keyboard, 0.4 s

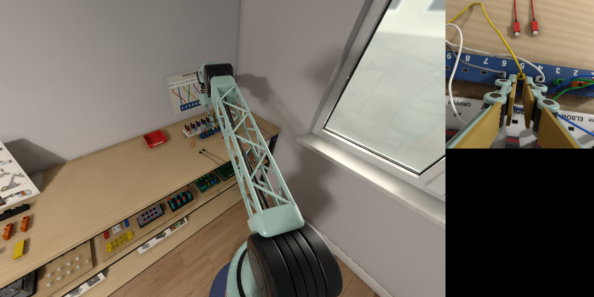R -61 696 1041, 21 94 -27, -80 0 -60, 11. Base. Camera 752, 0 68 73, 100 0 0

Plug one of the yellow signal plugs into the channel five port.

> f4 x11
